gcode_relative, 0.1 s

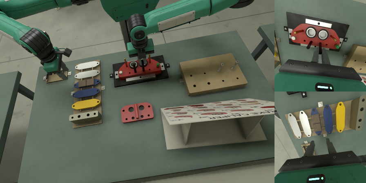R 409 -419 954, 0 0 -100, 99 -12 0, 41. L 444 -46 924, -1 0 -100, 12 99 0, 11. Base. Camera 918 -126 1541, -46 2 -89, 25 96 -11

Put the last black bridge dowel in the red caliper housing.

T2 G91 G1 X-0.7 Y0.3 Z-4.6 A0.0 B0.0 C0.0 S0.0
